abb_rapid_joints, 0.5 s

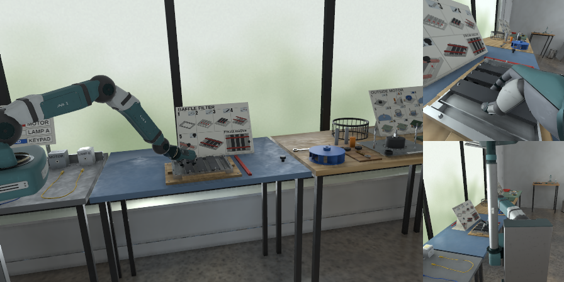R joints -23 72 74 -19 49, 734 324 41, 19 57 -80, 97 -24 6, 22, tips 15 21 125, 15 70 125, 7 45 63. Torso joints 767. Base. Camera 255 -1075 573, 38 88 -27, 91 -41 -6
MoveAbsJ [-23.0,71.8,73.6,-18.6,48.7], vmax, fine, tool0;
g_MoveTo 21.9;
Set_thumb [15.3,20.5,124.5];
Set_index [14.9,70.2,125.5];
Set_middle [6.6,44.7,63.1];
Set_torso [767.0];
Set_base [0.0,0.0,0.0];

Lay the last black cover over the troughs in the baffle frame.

MoveAbsJ [-23.1,71.8,73.9,-19.0,48.8], vmax, fine, tool0;
g_MoveTo 21.5;
Set_thumb [15.8,19.6,124.6];
Set_index [14.9,71.3,125.5];
